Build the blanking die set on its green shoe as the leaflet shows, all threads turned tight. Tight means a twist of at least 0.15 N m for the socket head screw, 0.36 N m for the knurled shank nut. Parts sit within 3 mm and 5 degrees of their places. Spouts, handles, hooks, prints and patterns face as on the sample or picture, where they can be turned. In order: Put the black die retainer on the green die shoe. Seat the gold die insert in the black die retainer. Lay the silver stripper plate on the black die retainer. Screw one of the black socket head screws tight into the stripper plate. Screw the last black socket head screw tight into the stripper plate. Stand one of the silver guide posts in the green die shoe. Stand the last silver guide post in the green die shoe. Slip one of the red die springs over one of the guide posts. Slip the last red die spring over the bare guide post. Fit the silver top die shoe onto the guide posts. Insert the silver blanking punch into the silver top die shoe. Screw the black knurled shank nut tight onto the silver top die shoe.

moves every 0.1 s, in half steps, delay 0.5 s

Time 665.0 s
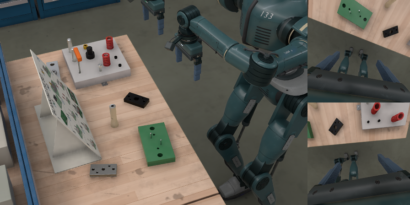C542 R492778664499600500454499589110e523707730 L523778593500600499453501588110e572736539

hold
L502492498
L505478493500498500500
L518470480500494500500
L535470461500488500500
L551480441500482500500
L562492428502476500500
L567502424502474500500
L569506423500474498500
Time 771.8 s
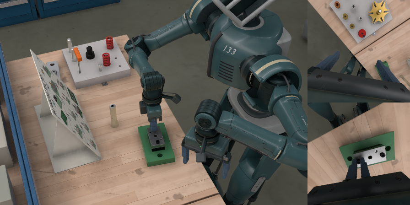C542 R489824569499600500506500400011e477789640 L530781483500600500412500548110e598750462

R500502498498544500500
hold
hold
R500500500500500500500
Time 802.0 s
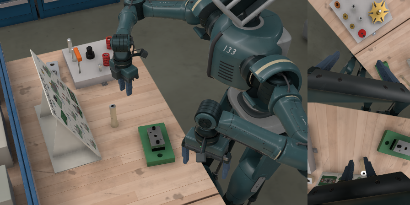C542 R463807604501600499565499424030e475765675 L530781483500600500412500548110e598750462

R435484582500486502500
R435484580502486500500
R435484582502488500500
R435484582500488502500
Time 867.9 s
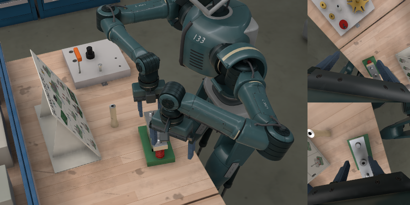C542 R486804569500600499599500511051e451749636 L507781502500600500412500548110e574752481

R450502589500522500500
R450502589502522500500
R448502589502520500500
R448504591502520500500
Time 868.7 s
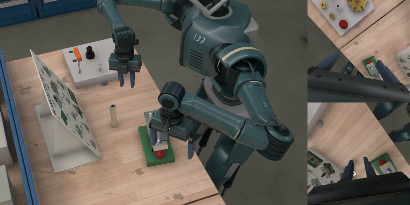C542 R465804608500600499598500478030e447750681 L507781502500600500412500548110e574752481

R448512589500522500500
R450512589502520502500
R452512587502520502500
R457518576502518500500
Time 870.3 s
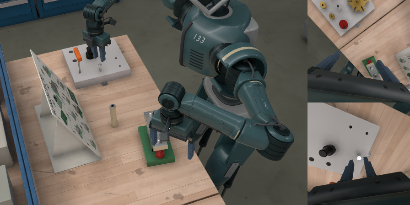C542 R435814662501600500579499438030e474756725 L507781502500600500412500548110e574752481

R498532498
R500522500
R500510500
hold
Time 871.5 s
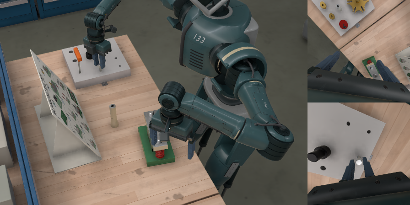C542 R434823662500600500579500438025e473758725 L507781502500600500412500548110e574752481

hold
R500500500500500500495
hold
R500500500500500500504
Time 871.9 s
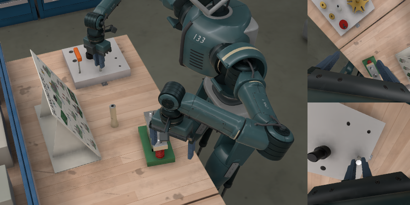C542 R434823662500600500579500438017e473758725 L507781502500600500412500548110e574752481

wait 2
R500486500
R500468500
R500450500
R502438496500498500500e500480500 Le500502500
R512434479500494500500
R526438455500490500500
R538454432500486500500
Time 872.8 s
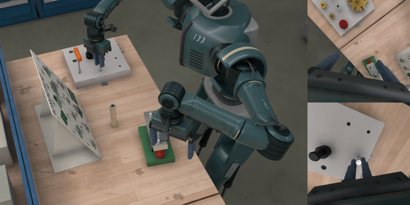C542 R434821662500600500579500438016e473758725 L507781502500600500412500548110e574752481

R547468417500484500500
R550478411500482500500
R552482409500482500500e448480437
R552482411500482500500
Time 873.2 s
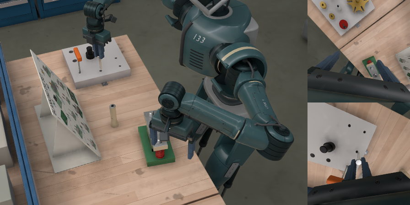C542 R437807657499600500581500441016e472754723 L507781502500600500412500548110e574752481

R552482411500480498500
R552482409500480498500
R550484409498482500500
R550484409498482500500
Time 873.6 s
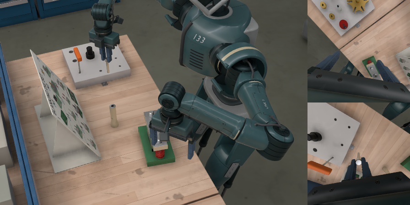C542 R446801641499600500587501451016e464752715 L507781502500600500412500548110e574752481

R552482411500482498500
R552482409500482500500
R552482409498480500500e490478394
R552484411498480500500e498478396
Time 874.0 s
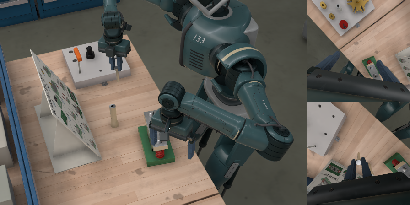C542 R457798621499600501593501464016e453748698 L507781502500600500412500548110e574752481

R550484411500482500500e505484397
R550484409500482500500e513488396
R550482409498482500500e521488400
R552482411498480500500e529484403
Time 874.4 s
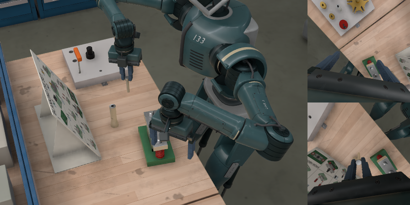C542 R468794601499600500597501477016e447745675 L507781502500600500412500548110e574752481

R550488413498480500500
R545502422500484500500
R536514434500488500500
R522524460498492498500
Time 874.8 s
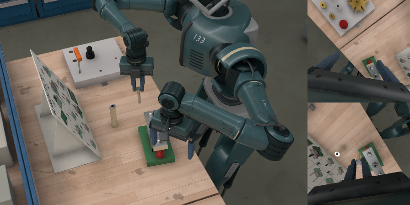C542 R479790582499600501600501491016e448741652 L507781502500600500412500548110e574752481

R508526483498496498500
R500518496
hold
hold
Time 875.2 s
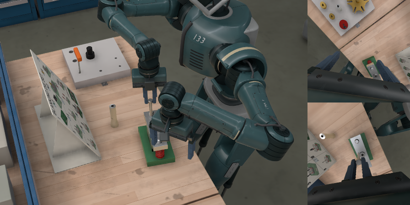C542 R489789564499600501600501504016e455739632 L507781502500600500412500548110e574752481

hold
hold
R500502502
R502506502
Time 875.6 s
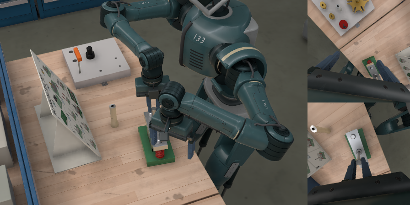C542 R491794560500600500600500507016e457741626 L507781502500600500412500548110e574752481

R502510502
R502512500
R500512500
R500510500
R500510500
R500512500
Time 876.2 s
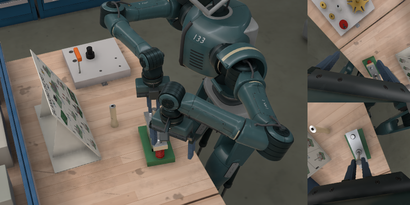C542 R491794560500600500600500507016e457742627 L507781502500600500412500548110e574752481

R500512500
R500510500
R500510500
R500512500
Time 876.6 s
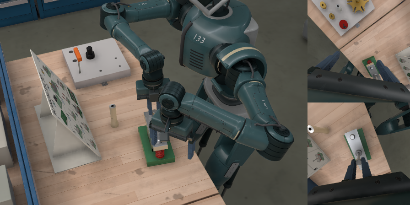C542 R491797560500600500600500507016e457743626 L507781502500600500412500548110e574752481

R500512500
R500510500
R500510500
R500512500
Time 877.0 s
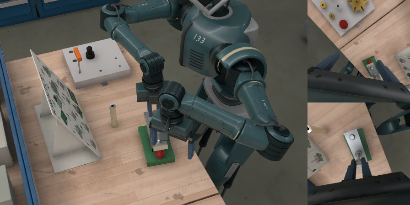C542 R491799560500600500600500507016e457744626 L507781502500600500412500548110e574752481

R500512500
R500510500
R502510500
R500512500
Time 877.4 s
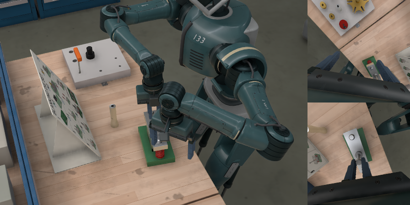C542 R491802560500600500600500507016e457745626 L507781502500600500412500548110e574752481

R500512500
R500510500
R500510500
R500512500
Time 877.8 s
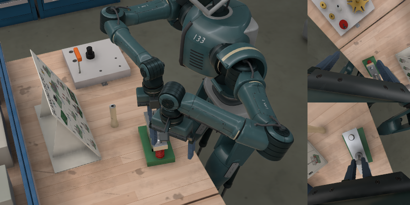C542 R491804560500600500600500507016e456747626 L507781502500600500412500548110e574752481

R500512500
R500510500
R500510500
R500512500
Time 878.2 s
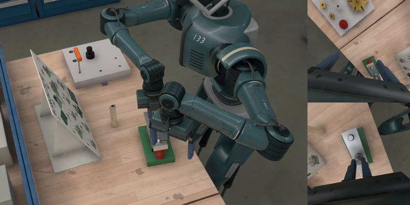C542 R491807560500600500600500507016e456748626 L507781502500600500412500548110e574752481

R500512500
R500510500
R500506500
R500504500
